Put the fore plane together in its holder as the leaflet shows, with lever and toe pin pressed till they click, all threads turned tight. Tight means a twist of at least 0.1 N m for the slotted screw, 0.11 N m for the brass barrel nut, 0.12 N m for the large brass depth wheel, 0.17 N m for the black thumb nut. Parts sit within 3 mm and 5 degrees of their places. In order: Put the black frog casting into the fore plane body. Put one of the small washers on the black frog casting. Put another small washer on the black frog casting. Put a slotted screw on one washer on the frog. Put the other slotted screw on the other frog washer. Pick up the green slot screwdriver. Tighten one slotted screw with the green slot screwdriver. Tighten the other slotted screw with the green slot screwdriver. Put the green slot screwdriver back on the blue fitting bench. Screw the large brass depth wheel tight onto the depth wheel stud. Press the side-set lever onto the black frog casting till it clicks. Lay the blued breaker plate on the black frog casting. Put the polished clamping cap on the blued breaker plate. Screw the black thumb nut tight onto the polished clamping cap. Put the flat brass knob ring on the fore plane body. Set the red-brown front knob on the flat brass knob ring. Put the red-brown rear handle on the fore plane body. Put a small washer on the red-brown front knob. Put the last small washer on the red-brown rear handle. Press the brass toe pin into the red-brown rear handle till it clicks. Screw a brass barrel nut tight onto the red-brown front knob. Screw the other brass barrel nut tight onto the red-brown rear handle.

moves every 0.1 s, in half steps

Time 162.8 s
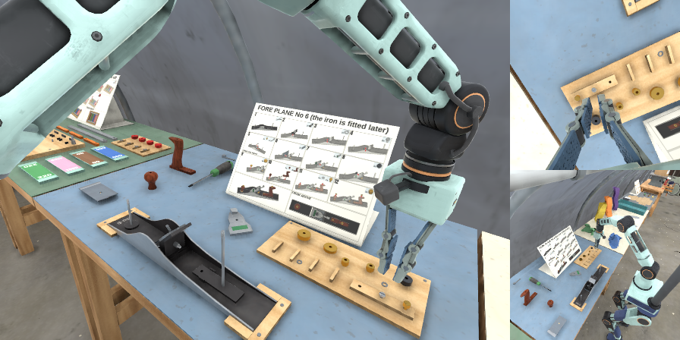C524 R566585343500600500431500572015e490476322

R500504498500500500507
R493526493
R487550488
R489554491
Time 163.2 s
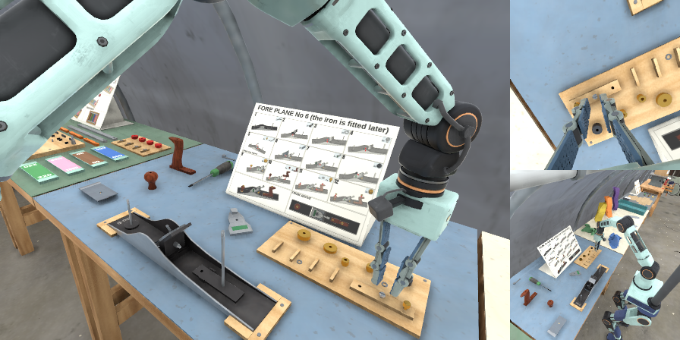C524 R564592342500600500431500572022e490477322

R493544495
R496526498
hold
hold
hold
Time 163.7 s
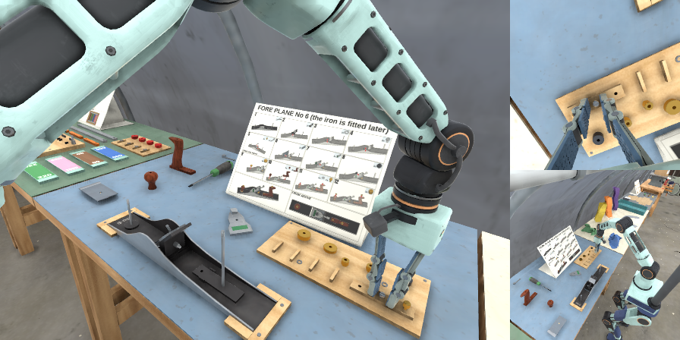C524 R564597341500600500431500572022e492479323

R500500502500500500478
hold
hold
hold
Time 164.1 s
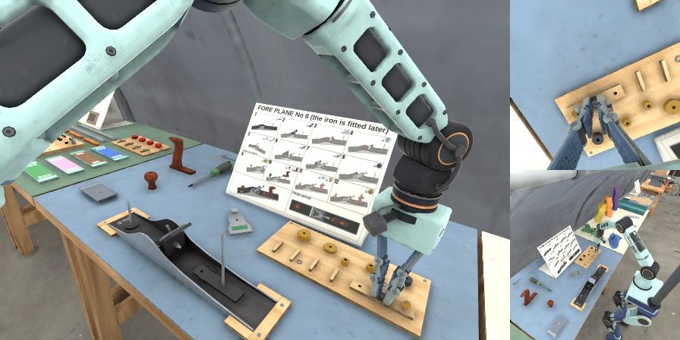C524 R564597342500600500431500572010e492479323

hold
hold
R500486500
R498460502
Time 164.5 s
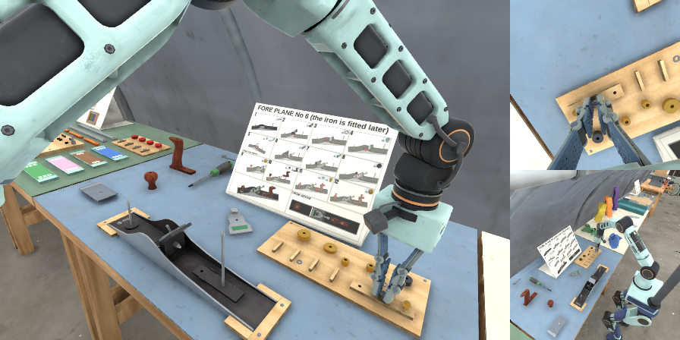C524 R563594342500600500431500572009e491479322

R493432507500498498500
R490410513498496498500
R486398516
R480396518496498500500
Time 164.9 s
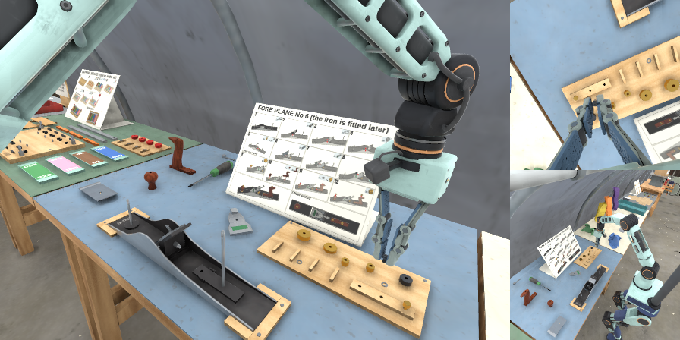C524 R561574345502600499430502571009e484470319

R465402520496496500500
R445414524498496498500
R424434525498498498500
R408460525496498500500
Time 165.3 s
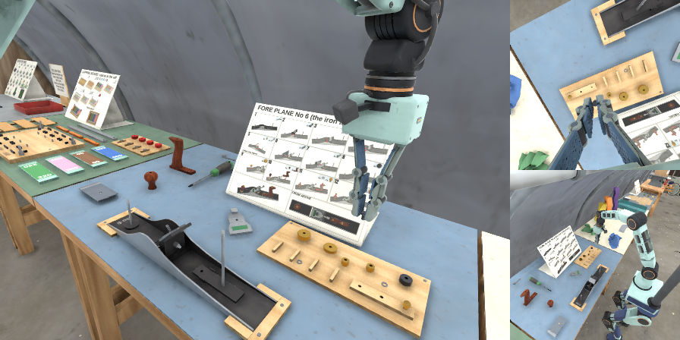C524 R547557350505600498428505570009e471460315

R396478526
R392488523498498500500
R392492523498498500500e437472472
R392494523498498502500e443476471
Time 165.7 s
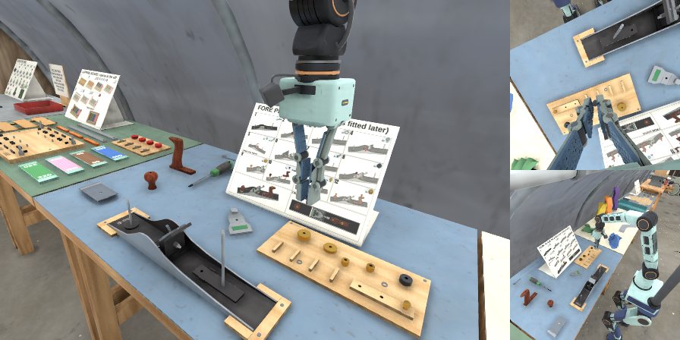C524 R523554355506600497427507568009e456452308

R392494523498498502500
R395492522498498500500
R390492523498498500500
R392494523498498500500
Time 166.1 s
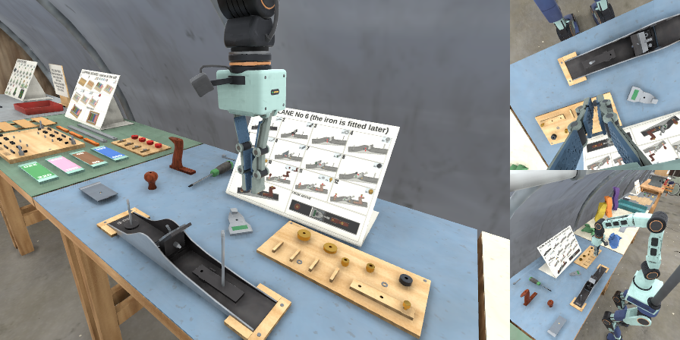C524 R500553360507600496426508567009e446448300

R392498525498498502500
R394500524498498502500
R394510526496496500500
R396526526496496498500
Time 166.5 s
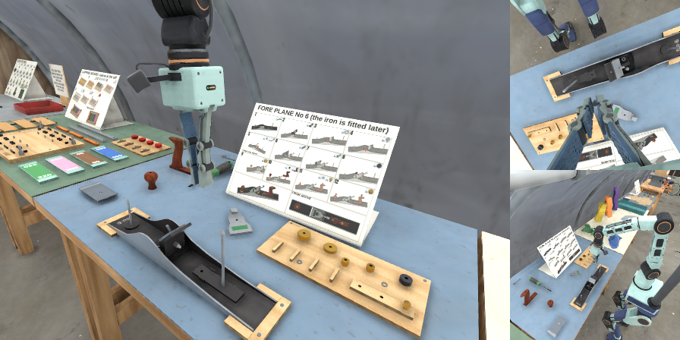C524 R476554366509599494425510565009e441447295

R404546527496496498500
R416562528496494498500
R428572528495492495500
R437582525495492495500
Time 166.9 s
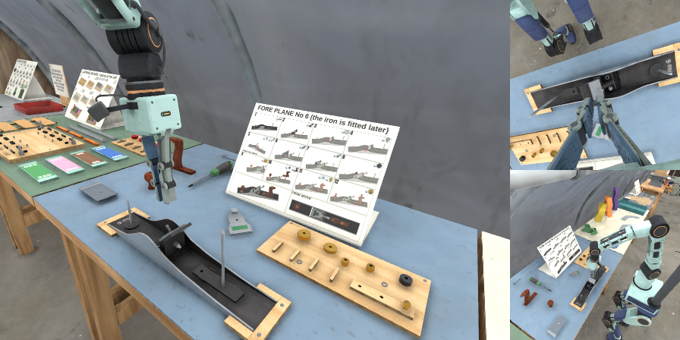C524 R458568372513599490422516561009e437449305

R449578522497494496500
R462562518498496498500
R475540511498496498500e478516532
R489516505500498500500
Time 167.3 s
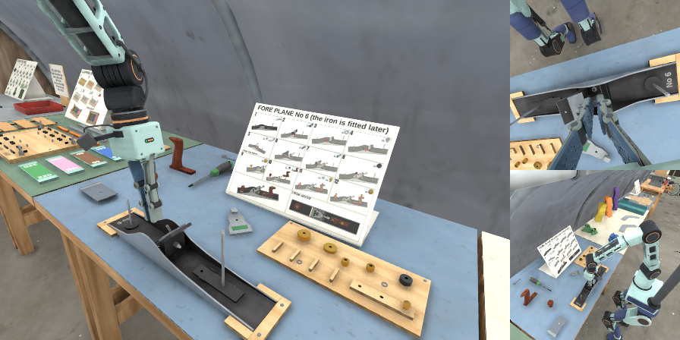C524 R451580375516598488421520558009e431454316

hold
hold
hold
R497504494
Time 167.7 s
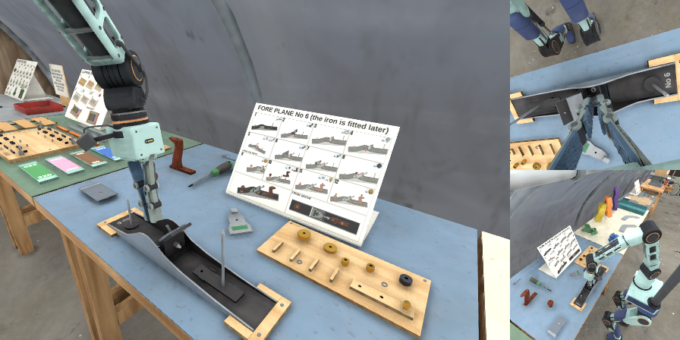C524 R450580375515598489421519558009e431454316

R493512487
R497530488
R505544493
R509548495
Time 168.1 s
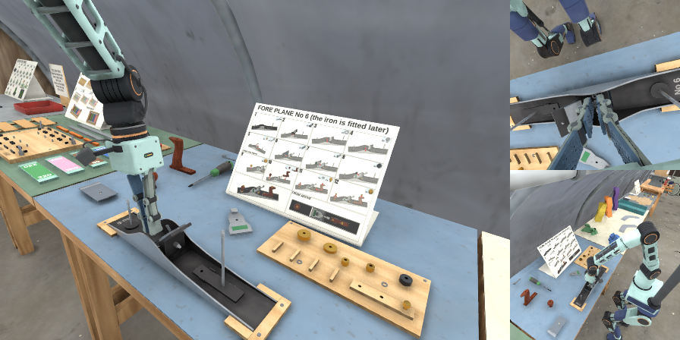C524 R451588372515598488421519558009e431456319

R509544495
R507532495
R504516497
R500506498
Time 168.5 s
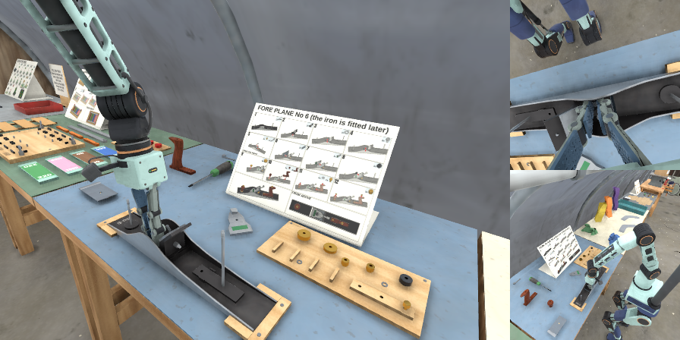C524 R452594372515598489421519558009e431458323

R498502500
R498500502
R498500502
hold
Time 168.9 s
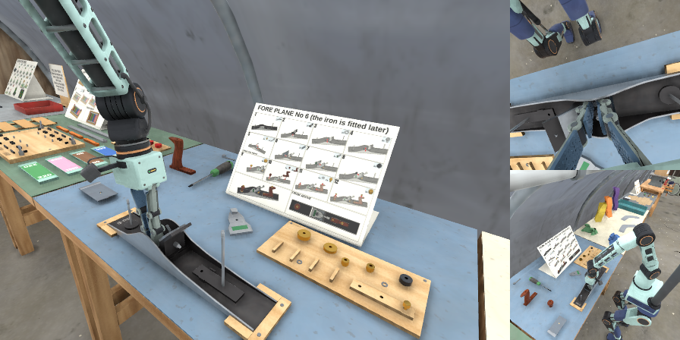C524 R451594372515598489421519558009e431458323

R500502500
R502506498
R502510498
hold
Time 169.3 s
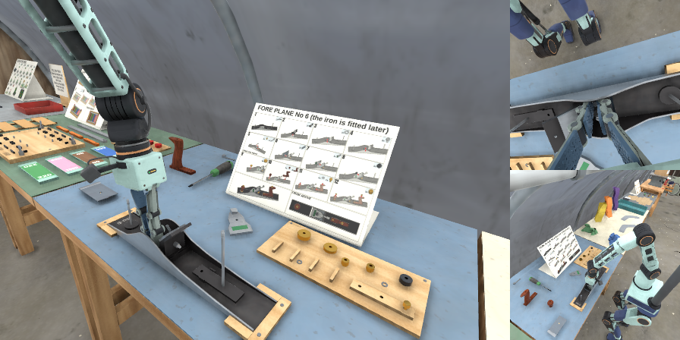C524 R451594372515598489421519558009e431458323

hold
R500498500
R500486502
R498476502
R496472502
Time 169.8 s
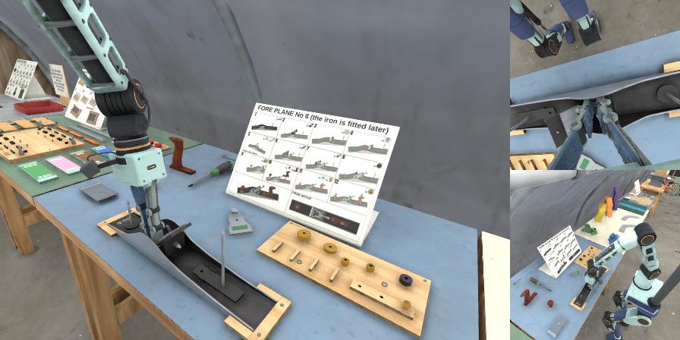C524 R451592372515598489421519558009e431457321

R496474503
R496476503
R498486502
hold
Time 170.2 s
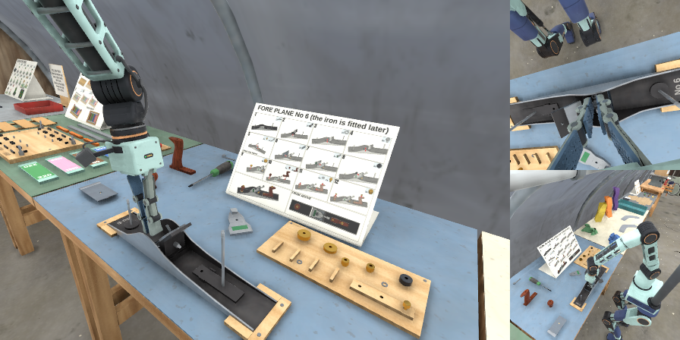C524 R450587372515598489421519558009e431456319

hold
hold
R499486506
R501472512
R500470514
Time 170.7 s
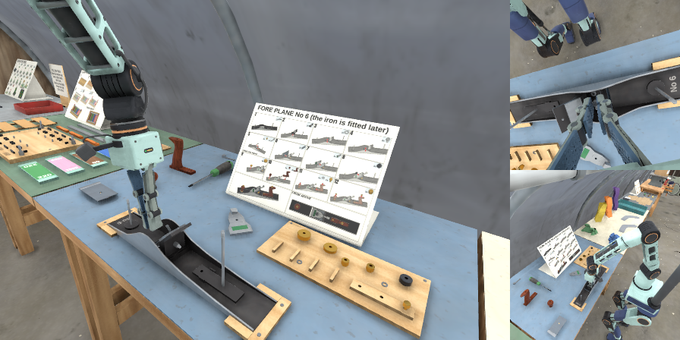C524 R450583374515598489421519558009e431455317

R501478510
R501488506
hold
hold
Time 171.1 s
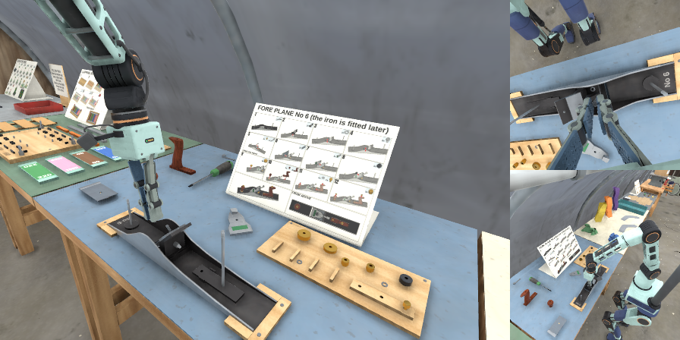C524 R451580375515598489421519558009e431454317

hold
hold
R497506490
R496516483
R500530486
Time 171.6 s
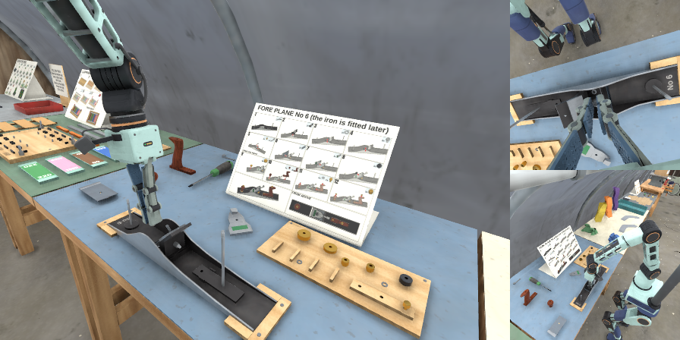C524 R450582373515598489421519558009e431454316

R505544491
R509548493
R509544495
R504530497
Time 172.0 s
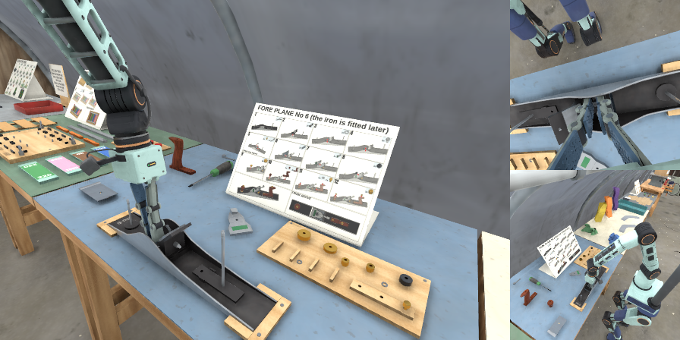C524 R452592372515598488421519558009e431457322

R502514498
R502506498
R502504500500500498500
hold
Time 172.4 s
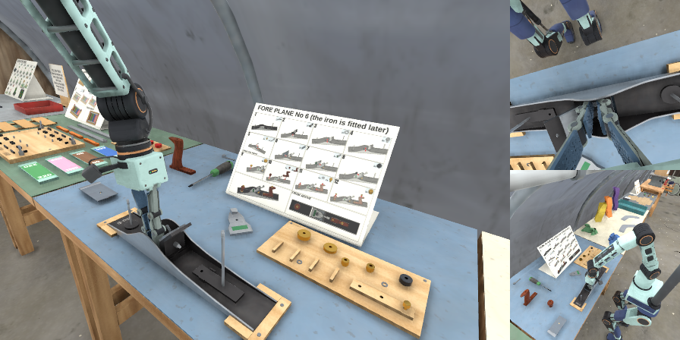C524 R452594371516598489421519558009e431458323

hold
hold
R498500500
R496500502
R498502502
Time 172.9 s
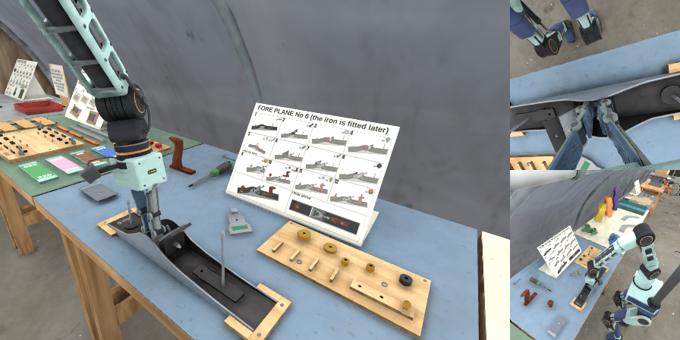C524 R452594372516598489421520558009e430458323

R500504500
hold
hold
hold
R500504500
